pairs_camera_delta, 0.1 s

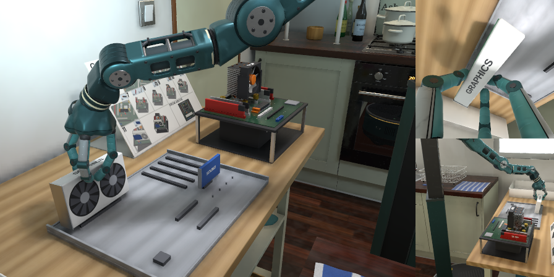R -242 75 764, -8 96 28, 86 21 -46, 30, tips 0 -41 153, 10 6 154, -16 9 147. Base. Camera 488, 0 -91 -41

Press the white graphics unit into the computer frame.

position x=-1 y=+0 z=-1 rotation rx=-0.1 ry=-0.1 rz=+0.1 grip=-24 thumb thumb_x=+0 thumb_y=+39 thumb_z=-16 index index_x=-41 index_y=-23 index_z=-40 middle middle_x=+24 middle_y=-14 middle_z=-16 | base forward=+0 left=+0 turn_left=+0.0
